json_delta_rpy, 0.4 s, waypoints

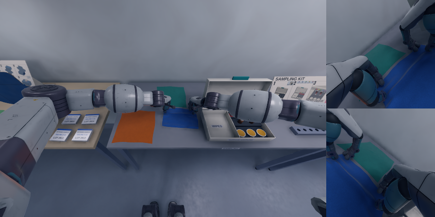R 656 -224 23, 1 0 -100, 98 22 1, 18, tips 21 39 153, 30 77 155, 6 77 154. L 669 -23 23, 1 0 -100, -95 31 -1, 18, tips 22 -39 153, 30 -77 155, 6 -77 154. Base. Head 0 50. Camera 134 0 672, 64 0 -77, 0 -100 0

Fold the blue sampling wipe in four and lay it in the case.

{"right": {"position": {"x": 0.0, "y": 0.2, "z": -5.8}, "thumb": {"thumb_x": 0.1, "thumb_y": -0.4, "thumb_z": -0.6}, "index": {"index_x": 0.0, "index_y": 0.1, "index_z": 0.0}, "middle": {"middle_x": 0.0, "middle_y": 0.2, "middle_z": 0.1}}, "left": {"position": {"x": -0.1, "y": 0.0, "z": -6.1}, "thumb": {"thumb_x": -0.1, "thumb_y": 0.8, "thumb_z": 0.2}, "index": {"index_x": 0.0, "index_y": -0.4, "index_z": -0.8}, "middle": {"middle_x": 0.0, "middle_y": -0.1, "middle_z": 0.0}}, "base": {"forward": 0.1, "left": 0.1, "turn_left": 0.0}, "head": {"pan": -0.1, "tilt": 0.0}}
